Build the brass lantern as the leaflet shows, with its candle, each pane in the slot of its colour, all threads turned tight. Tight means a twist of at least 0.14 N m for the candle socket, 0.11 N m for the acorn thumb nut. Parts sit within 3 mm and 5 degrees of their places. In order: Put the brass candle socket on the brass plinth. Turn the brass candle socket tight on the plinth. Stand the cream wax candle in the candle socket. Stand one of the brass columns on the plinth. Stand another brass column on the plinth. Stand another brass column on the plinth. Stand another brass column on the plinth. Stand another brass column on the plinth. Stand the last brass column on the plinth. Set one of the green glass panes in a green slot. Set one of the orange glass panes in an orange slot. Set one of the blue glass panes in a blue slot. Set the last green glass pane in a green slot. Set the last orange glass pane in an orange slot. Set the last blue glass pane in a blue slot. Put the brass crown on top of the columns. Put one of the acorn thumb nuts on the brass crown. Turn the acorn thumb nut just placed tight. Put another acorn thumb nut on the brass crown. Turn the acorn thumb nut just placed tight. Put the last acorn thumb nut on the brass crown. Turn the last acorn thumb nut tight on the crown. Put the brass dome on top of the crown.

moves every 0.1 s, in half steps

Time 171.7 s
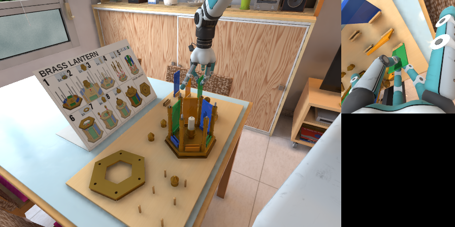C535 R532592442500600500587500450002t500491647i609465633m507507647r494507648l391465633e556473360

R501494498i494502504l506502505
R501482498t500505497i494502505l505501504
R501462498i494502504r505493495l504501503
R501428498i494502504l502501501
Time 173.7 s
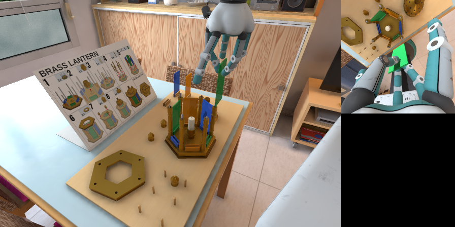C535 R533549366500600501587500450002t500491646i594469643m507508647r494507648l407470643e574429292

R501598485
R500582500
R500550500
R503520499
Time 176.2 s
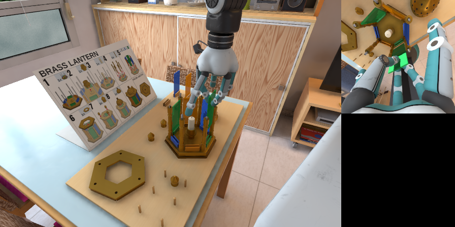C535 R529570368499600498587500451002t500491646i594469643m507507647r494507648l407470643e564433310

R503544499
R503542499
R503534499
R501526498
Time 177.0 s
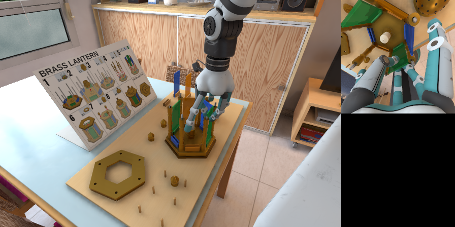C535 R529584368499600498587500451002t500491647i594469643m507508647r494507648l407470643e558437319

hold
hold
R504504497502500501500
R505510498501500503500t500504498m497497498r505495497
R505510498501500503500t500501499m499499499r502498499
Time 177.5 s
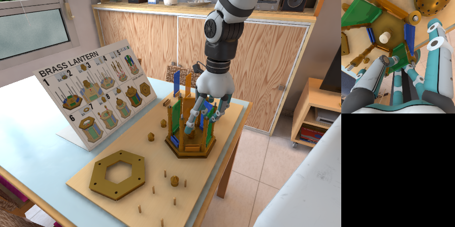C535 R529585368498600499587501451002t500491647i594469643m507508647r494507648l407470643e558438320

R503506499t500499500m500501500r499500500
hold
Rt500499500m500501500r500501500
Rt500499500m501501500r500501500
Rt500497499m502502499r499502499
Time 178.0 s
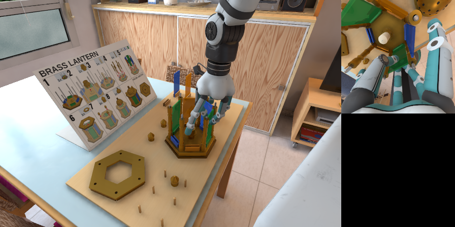C535 R529586368498600499587502451006t500489647i594469643m508509648r493509649l407470643e558438320

Rt500495500i506498496m503504500r497505499l494498496
Ri512496492m501503500r498504499l488496492
Ri513496491m500502500l485495490
R503496499t500499500i512496491l488496491
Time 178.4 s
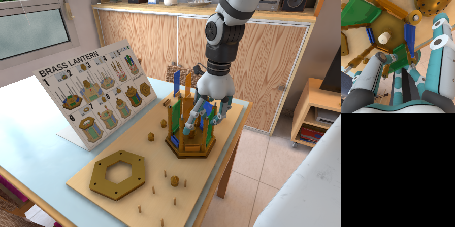C535 R529586368498600499587502451015t500485647i604466637m509512647r491513647l396466636e558438320

R503480499i508497493r500500499l492498494
R504458502500498500500l496499496
R502434517500484500500i502499498l497499498
R499420538502466501500i504499496
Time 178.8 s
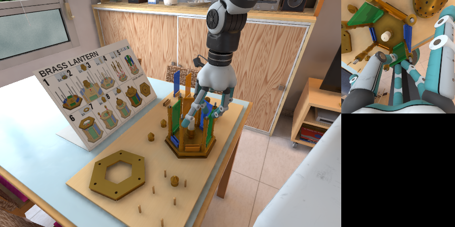C535 R529578369498600499589502455015t500484647i609464632m509513647r491513646l389464631e561435315

R495442563502440501500i504499496l498499498
R492474582503418499500
R491494588501408498500i503499497
R490498586502408501500i502499498
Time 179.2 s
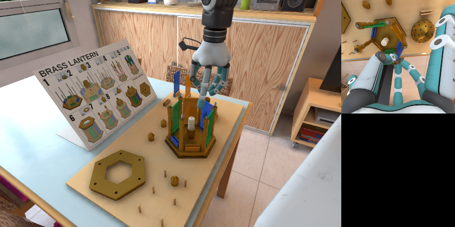C535 R528570385498600499600502508015t500484647i611464631m509513647r491513646l387463629e561437320

R493498580502408501500i503499497
R493498576503406499500
R492498573504406500500
R492498573504406502500
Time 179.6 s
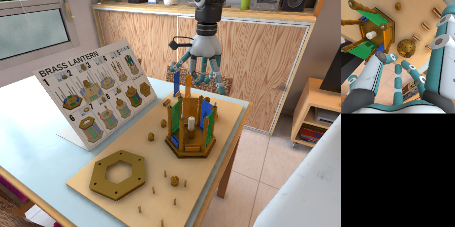C535 R525570402499600499571502570015t500484647i611464631m509513647r491513646l387463629e558443330

R492498573502406501500
R492498573503406499500
R492498573503406499500
R492496573503406499500
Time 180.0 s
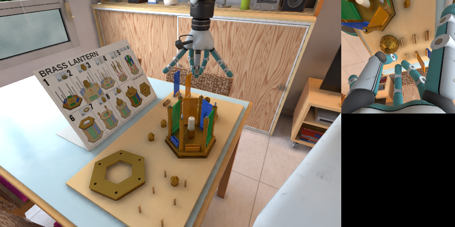C535 R524570416499600499518501598015t500484647i611464631m509513647r491513646l387463629e555451340

R492498578502408501500
R491498579502408501500
R491498584503406499500
R490502586503408499500
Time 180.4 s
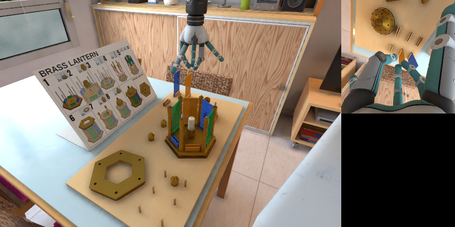C535 R521570433499600499451500587015t500484647i611464631m509513647r491513646l387463629e553461350

R490526581502424501500
R492550569502442501500
R497558539503468499500
R500548512503488499500
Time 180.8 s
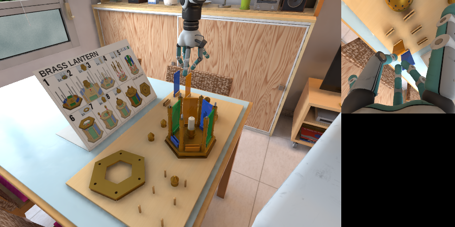C535 R519579450500600499414500550015t500484647i611464631m509513647r491513646l387463629e551478361

R501524498
hold
R501498498500502500500
hold
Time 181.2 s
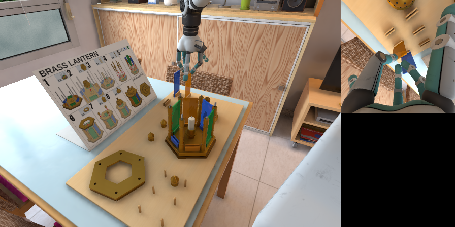C535 R519582450500600500413500549015t500484647i611464631m509513647r491513646l387463629e551479362

hold
hold
R500510496
R500522496
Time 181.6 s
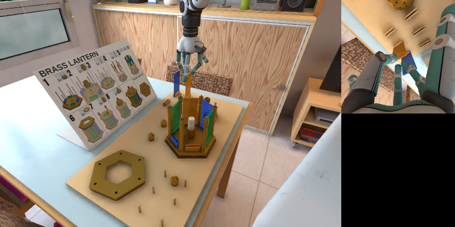C535 R519584450500600500413500550015t500484647i611464631m509513647r491513646l387463629e550479362

R502536496
R501542498t500502500i502500498m499498500r501499501
R501532498t500506500m497495500r502497501
R501514498r503496500
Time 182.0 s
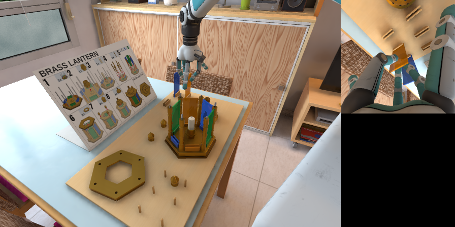C535 R519591450500600500413500550009t500488647i610464632m508510647r492511647l387463629e550483363

R501502498502498501500t500506499m496495499r504495499
Rt500506499m495494501r504495499
Rt500501500m497497501r504495501
Rm499499498r505494501
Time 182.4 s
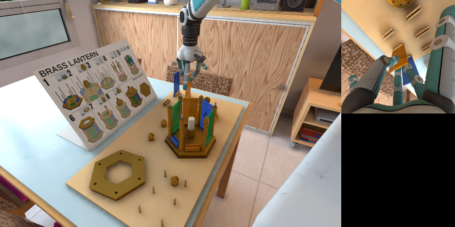C535 R519591450500600500413500549004t500490648i610465632m506508650r493508649l387463629e550483363

Rt500505497i502499498m495494495r503497496l501500501
Rt500508496i499500501m493492495r505495494l504501503
Rt500508496i496501503l507502506
Ri495501504l506502505
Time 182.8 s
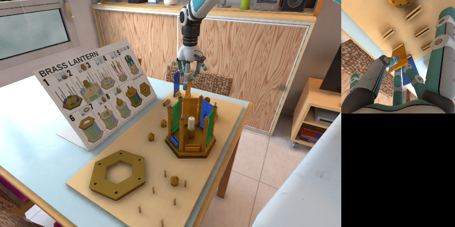C535 R519592450500600500413500549002t500491647i608465633m506507649r493507648l391464632e550483363

R501496498i495501504m494493495l506502505
R503482499i494502504l506502505
R503460499i496502503l506502505
R501424498
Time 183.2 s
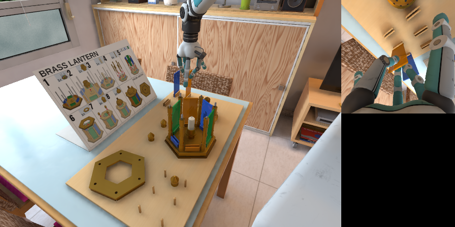C535 R519586450500600500413500549002t500491647i601467639m506506649r493507648l398467639e550481363

R501396494500498500500i496501503l502501501
R500384479500486500500l499500499
R499388456498468499500
R498412421498450499500i500500499
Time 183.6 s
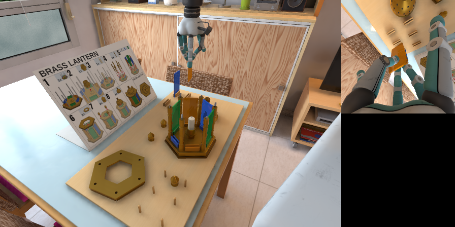C535 R519565446500600500408500539002t500491647i598468641m506506649r493507648l402468641e552467355

R497440393500436500500
R496458377500426500500i500500499
R497464375498420499500i496501502
R497466375498416499500
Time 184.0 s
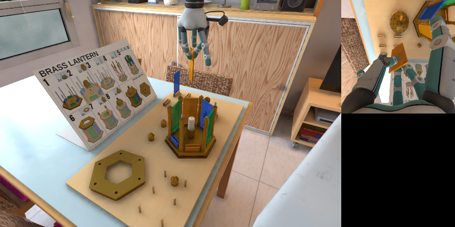C535 R518555421500600501401500487002t500491647i597468641m506506649r493507648l402468641e555448336

R497466375498414499500
R497466373498414499500
R496466375498414499500
R497466375498416499500
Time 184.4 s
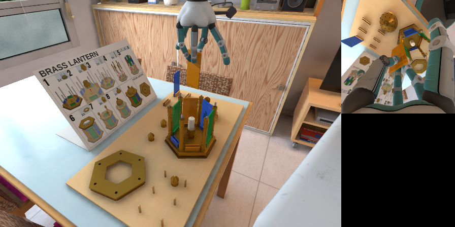C535 R517548394500600501428501430002t500491647i594469642m506506649r493507648l402468641e561436316

R497466375498418499500
R497466375498422499500
R497472380498428499500
R498506392497440501500
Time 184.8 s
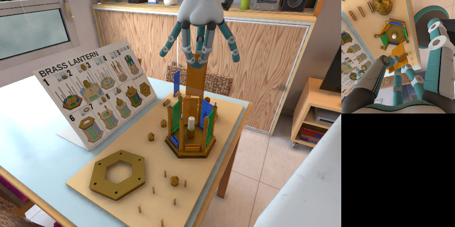C535 R517542368500600501478501402002t500491647i594469643m506506649r493507648l402468641e570430296

R499546410497454501500
R498582449498474499500
R500598484
R502584501
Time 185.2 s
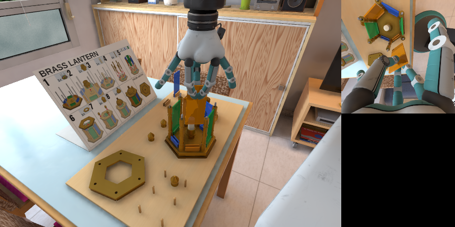C535 R516559355501600500500500400002t500491647i594469643m506506649r493507648l402468641e568430296

R502554501499500502500
R503522499
hold
hold
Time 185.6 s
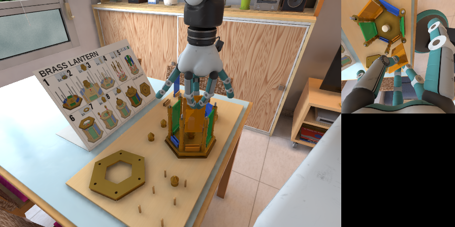C535 R516564356500600500500500400002t500491647i594469643m506506649r493507648l402468641e565431300

hold
hold
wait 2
R502500501
hold
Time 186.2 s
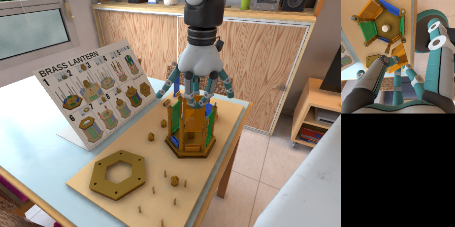C535 R516564356500600500500500400002t500491647i594469643m506506649r493507648l402468641e565431300

hold
hold
R504496497501504498500
R502496496500506496500
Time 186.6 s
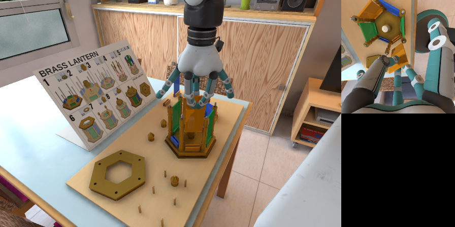C535 R516564356500600500500500400002t500491647i594469643m506506649r493507648l402468641e565431300

R502496501
R502498508
R503500515
R501504519
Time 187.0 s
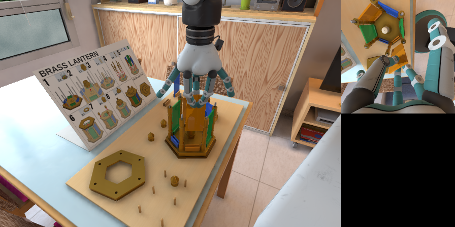C535 R516564357502600500497500400002t500491647i594469643m506506649r493507648l402468641e564431301

R501512514
R502518508
R504512502
Rm494492495
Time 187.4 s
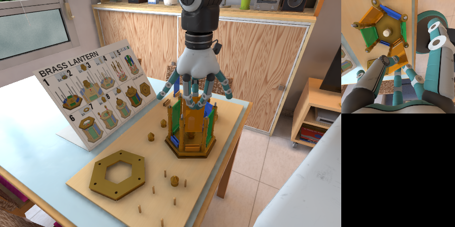C535 R516567359502600500497500400002t500491647i594469643m506506649r493507648l402468641e562432304

R503498499
hold
hold
R503506499
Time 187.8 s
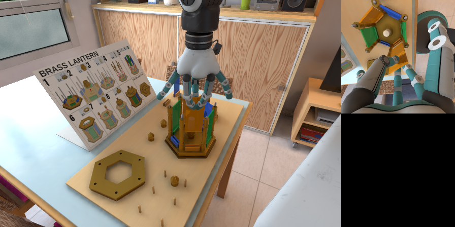C535 R516567359502600500497500400002t500491647i594469643m506506649r493507648l402468641e562432304

R503516499
R503528499501500498500
R503538499
R502544501500500500500
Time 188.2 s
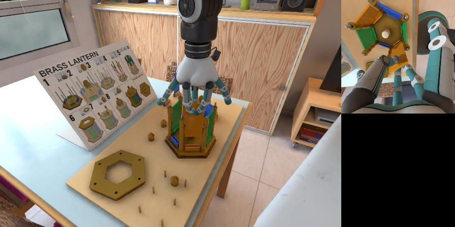C535 R516573359503600501497501400002t500491647i594469643m506506649r493507648l402468641e558434308

R502542501
R503534499
R504524497
R503520499
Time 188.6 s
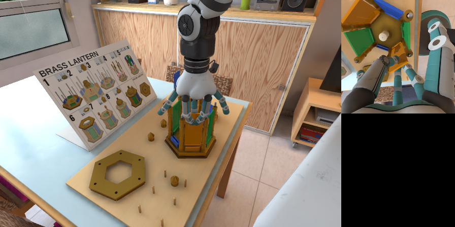C535 R516581359503600500497500400002t500491647i594469643m506506649r493507648l402468641e554436313

R503518499
R502510501
hold
hold
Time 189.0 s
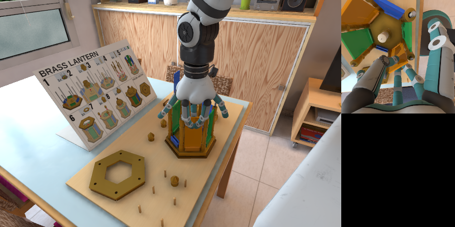C535 R516584359503600500497501400002t500491647i594469643m506506649r493507648l402468641e552438315

hold
R504504502497500501500
R503510504496500500500t500505497m495494496r503497497l497499498
R503510504496500500500t500502499m498498499r501499499l499500499
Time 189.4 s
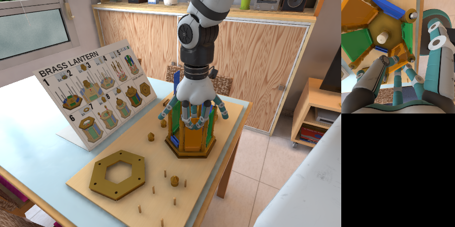C535 R516585360503600499497499400002t500491647i594469643m506506649r493507648l402468641e552438316

R502506501t500499500m500500499r500501500l501500500
Rm501501499l501500501
Rt500499500r500501500
Rm501501500r499501500
Rt500497500i501500499m502503500r498502500
